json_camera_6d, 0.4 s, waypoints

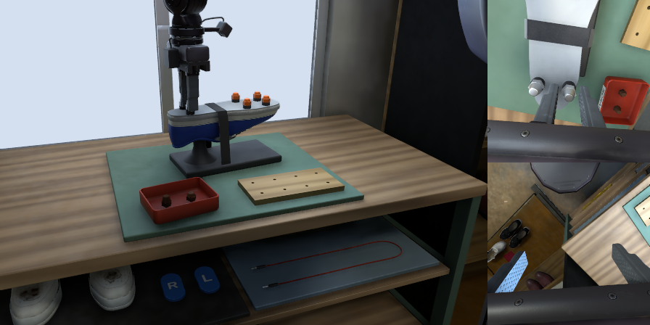R 444 -250 672, -1 92 39, -96 -11 25, 110. L -113 -124 908, -1 92 38, 49 34 -80, 26. Base. Camera 406, 1 -92 -39
{"right": {"position": [0.444, -0.250, 0.672], "rotation": [-0.275, 0.369, -0.888, -0.961, -0.114, 0.251], "gripper": 0.110}, "left": {"position": [-0.113, -0.124, 0.908], "rotation": [0.870, -0.181, 0.459, 0.493, 0.336, -0.802], "gripper": 0.026}, "base": [0.000, 0.000, 0.000]}

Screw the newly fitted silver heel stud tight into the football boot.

{"right": {"position": [0.444, -0.250, 0.672], "rotation": [-0.275, 0.370, -0.887, -0.961, -0.115, 0.250], "gripper": 0.110}, "left": {"position": [-0.112, -0.124, 0.908], "rotation": [0.101, -0.383, 0.918, 0.995, 0.048, -0.089], "gripper": 0.026}, "base": [0.000, 0.000, 0.000]}
